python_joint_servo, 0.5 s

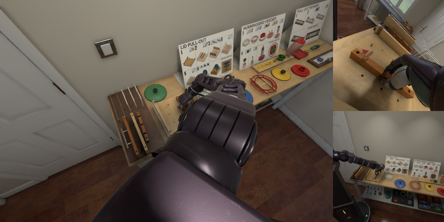R joints -9 59 -13 46 120 -67 -119, 246 -487 39, -3 1 -100, 51 86 -1, 11, tips 13 28 104, 20 52 105, 5 52 105, -9 36 47, -18 36 43. Torso joints 896. Base. Head -56 59. Camera 88 -60 741, 29 -42 -86, -83 -56 0
arm.servo_j([-0.159, 1.029, -0.231, 0.807, 2.101, -1.163, -2.073])
arm.gripper.move(0.011)
arm.move_thumb(0.013, 0.028, 0.104)
arm.move_index(0.020, 0.052, 0.105)
arm.move_middle(0.005, 0.052, 0.105)
arm.move_ring(-0.009, 0.036, 0.047)
arm.move_little(-0.018, 0.036, 0.043)
torso.move(0.896)
base.move(0.000, 0.000, 0.000)
head.move(-0.977, 1.031)

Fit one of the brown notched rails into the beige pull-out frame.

arm.servo_j([-0.135, 1.016, -0.240, 0.778, 2.090, -1.170, -2.085])
arm.gripper.move(0.000)
arm.move_thumb(0.015, 0.036, 0.102)
arm.move_index(0.020, 0.047, 0.104)
arm.move_middle(0.005, 0.049, 0.103)
arm.move_little(-0.018, 0.035, 0.043)
